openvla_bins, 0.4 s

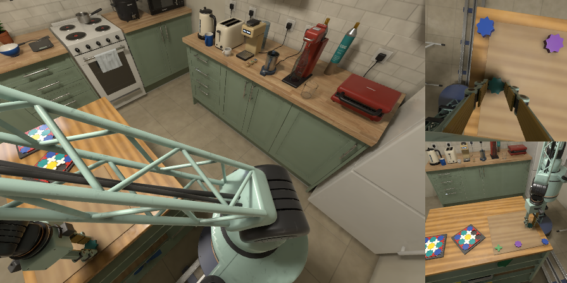R -496 415 662, 0 58 81, -68 -59 43, 51. Base. Camera 821, 0 -58 -81

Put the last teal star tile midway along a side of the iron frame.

123 114 120 128 128 128 58 128 128 128
